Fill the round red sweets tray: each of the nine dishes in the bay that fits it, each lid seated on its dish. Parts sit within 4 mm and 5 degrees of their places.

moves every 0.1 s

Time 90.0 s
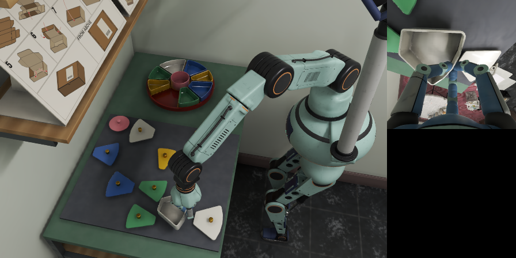C549 R495773399500600500596500472001t500494643i507507643m493507643e554668445

R489480554501521500500
R488489560502524500500
R487494562502525501500
R488494563502525500500
R488494564502526500500
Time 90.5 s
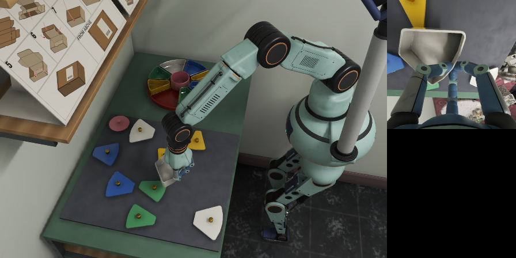C549 R488767432500600502574501433001t500494643i507507643m493507643e552656462

R487495565502526500500
R487496565502526501500
R487497564502526501500
R488498564502526500500
R487498564502526500500
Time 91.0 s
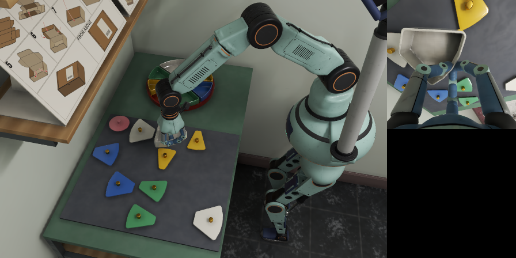C549 R481766468501600504532504405001t500494643i507507643m493507643e549652479

R487499564502526501500
R487500563502525501500
R487501565502526500500
R488501563501525500500
R488502564501525501500
